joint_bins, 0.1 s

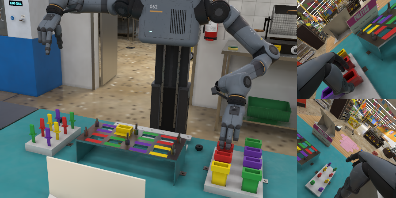R joints -33 83 35 134 70 -64 35, 463 -392 370, 0 0 -100, 100 0 0, 71, tips 17 -13 122, 29 105 124, 6 44 75, -13 40 67. L joints -1 55 -27 112 24 -50 38, 520 311 105, 0 1 -100, -100 7 0, 45, tips 17 -16 123, 26 -77 124, 6 -77 124, -13 -40 67. Torso joints 840. Base. Camera 1538 260 622, -91 -22 -35, -25 97 4

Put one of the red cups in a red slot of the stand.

128 128 128 128 128 128 128 188 128 128 128 128 128 128 128 128 128 128 128 128 128 127 127 126 127 129 128 96 128 127 128 128 129 128 128 129 128 128 128 128 128 128 128 128
